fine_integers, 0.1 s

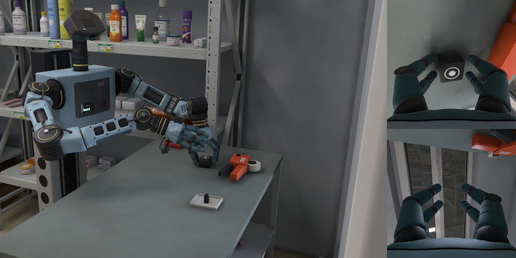R 680 -46 994, 83 45 -34, -48 88 0, 33, tips 18 -25 131, 19 25 131, -19 25 131, -19 -25 131. L 577 151 848, 22 -1 -98, 94 26 20, 59, tips 19 38 131, 19 -38 131, -19 -38 131, -19 37 131. Base. Camera 1348 -1189 1436, -51 81 -29, 85 53 2
67983,-4591,99394,-4712,18698,3380,3340,1846,-2472,13083,1857,2488,13131,-1857,2494,13119,-1857,-2496,13124,57728,15137,84783,17964,23463,1797,5942,1858,3765,13091,1857,-3796,13128,-1857,-3775,13128,-1857,3730,13073,0,0,0

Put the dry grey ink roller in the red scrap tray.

67977,-4609,99394,-4711,18697,3381,3345,1846,-2524,13086,1857,2512,13133,-1857,2518,13121,-1857,-2521,13126,57730,15143,87600,17962,23458,1794,5911,1858,3736,13045,1857,-3768,13125,-1857,-3849,13128,-1857,3818,13074,-16,-27,1
